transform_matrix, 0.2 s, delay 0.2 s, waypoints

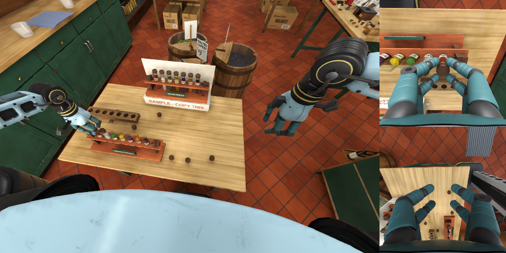R 384 -220 312, 0 0 -100, -100 2 0, 30, tips 19 -23 131, 19 23 131, -19 23 131, -19 -23 131. L 347 495 152, 0 0 -100, 0 100 0, 11, tips 18 14 131, 19 -13 131, -19 -13 131, -19 13 131. Base. Head 9 59. Camera 119 12 686, 50 8 -86, 16 -99 0
right matrix: -0.016 -1.000 0.001 0.384 -1.000 0.016 -0.002 -0.220 0.002 -0.001 -1.000 0.312; gripper: 0.030; thumb: 0.019 -0.023 0.131; index: 0.019 0.023 0.131; middle: -0.019 0.023 0.131; ring: -0.019 -0.023 0.131
left matrix: -1.000 0.001 0.001 0.347 0.001 1.000 -0.002 0.495 -0.001 -0.002 -1.000 0.152; gripper: 0.011; thumb: 0.018 0.014 0.131; index: 0.019 -0.013 0.131; middle: -0.019 -0.013 0.131; ring: -0.019 0.013 0.131
base: 0.000 0.000 0.000
head: 0.158 1.037

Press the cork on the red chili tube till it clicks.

right matrix: -0.025 -1.000 -0.004 0.384 -1.000 0.025 -0.008 -0.220 0.008 0.004 -1.000 0.312; index: 0.019 0.024 0.131; middle: -0.019 0.022 0.130; ring: -0.019 -0.022 0.130
left matrix: -1.000 0.007 0.005 0.352 0.007 1.000 -0.004 0.496 -0.005 -0.004 -1.000 0.167; gripper: 0.000; thumb: 0.018 0.008 0.131; index: 0.019 -0.009 0.131; middle: -0.019 -0.009 0.131; ring: -0.019 0.009 0.131
base: 0.000 0.000 0.001
head: 0.160 1.037
